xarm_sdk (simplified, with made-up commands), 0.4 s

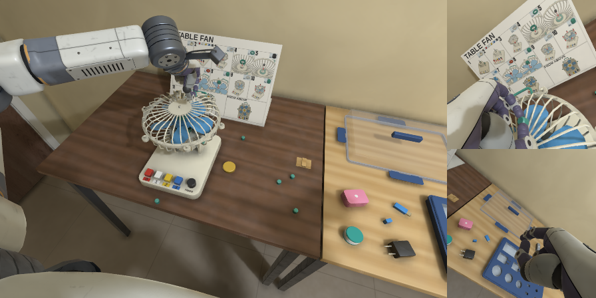R 279 -451 425, 0 0 -100, 100 0 0, 0, tips 33 78 94, 29 110 121, 5 41 64, -10 38 59, -22 37 54. L 603 257 237, 0 0 -100, -99 -16 0, 2, tips 18 -34 106, 19 -58 108, 7 -45 63, -10 -43 56, -22 -42 51. Base. Head 17 50. Camera 123 22 629, 61 18 -77, 29 -96 0
right.set_servo_cartesian([279.5, -451.0, 424.7, 180.0, 0.2, 89.9])
right.set_gripper_position(0)
right.move_thumb(32.6, 78.0, 94.4)
right.move_index(29.1, 110.0, 121.1)
right.move_middle(5.3, 40.5, 64.3)
right.move_ring(-9.9, 37.5, 58.8)
right.move_little(-22.2, 37.4, 54.3)
left.set_servo_cartesian([602.8, 257.1, 236.9, 179.9, 0.1, -81.0])
left.set_gripper_position(21)
left.move_thumb(17.8, -33.8, 106.1)
left.move_index(18.8, -57.7, 108.0)
left.move_middle(6.6, -44.7, 62.8)
left.move_ring(-10.1, -43.3, 55.8)
left.move_little(-22.1, -42.2, 50.9)
base.move(0.0, 0.0, 0.0)
head.move(16.8, 50.5)

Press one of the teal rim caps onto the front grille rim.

right.set_servo_cartesian([279.4, -451.1, 424.6, 180.0, 0.3, 89.8])
right.move_middle(5.3, 40.5, 64.2)
right.move_ring(-9.9, 37.8, 59.1)
right.move_little(-22.0, 37.4, 54.2)
left.set_servo_cartesian([581.3, 365.9, 234.3, 179.9, 0.1, -86.6])
left.set_gripper_position(0)
left.move_thumb(18.0, -40.6, 102.7)
left.move_index(20.3, -48.8, 103.0)
left.move_middle(6.6, -44.8, 62.8)
left.move_ring(-10.4, -42.7, 56.0)
left.move_little(-21.6, -41.8, 51.2)
